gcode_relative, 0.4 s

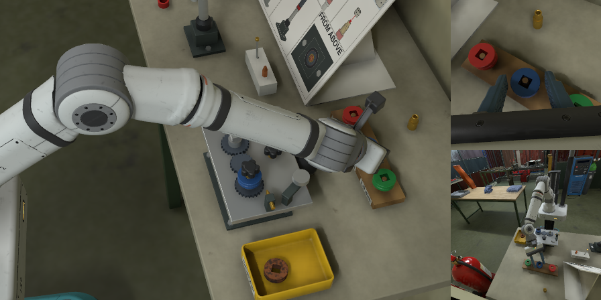R 817 82 43, 51 46 -72, 67 -74 0, 51. Camera 457 -642 1072, 8 59 -81, 99 -14 0

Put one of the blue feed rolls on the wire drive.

G91 G1 X0.0 Y0.0 Z0.0 A0.0 B0.0 C0.0 S29.3
